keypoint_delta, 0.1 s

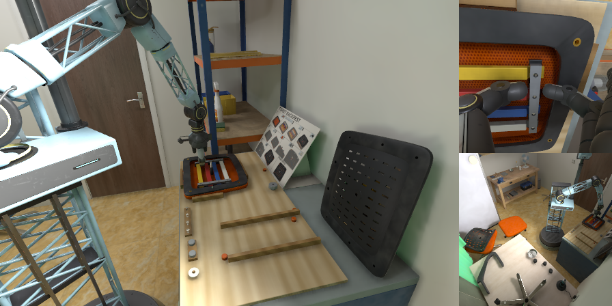R -175 545 1069, -1 100 9, -19 -9 98, 22, tips 0 -24 158, 30 113 166, 0 21 160, -30 112 167. Base. Camera 588, -2 43 90, 100 5 0

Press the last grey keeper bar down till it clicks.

R500500500501500496499500505t500500500i500511492m500501500r500511492
